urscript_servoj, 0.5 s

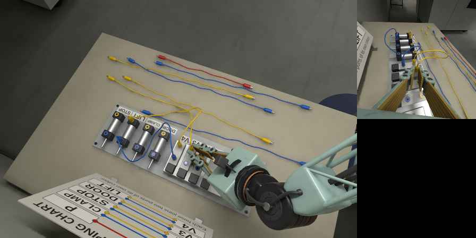R joints -57 55 90 -68 47 129, 726 647 96, 66 -23 -71, -31 -95 2, 12. Torso joints 145. Camera 647 814 839, 22 -31 -92, -90 -42 -8
servoj([-0.9939, 0.9527, 1.5700, -1.1874, 0.8273, 2.2488])
rq_move(237)
set_torso([0.145])

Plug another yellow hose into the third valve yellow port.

servoj([-0.9938, 0.9621, 1.5693, -1.1957, 0.8234, 2.2604])
rq_move(255)
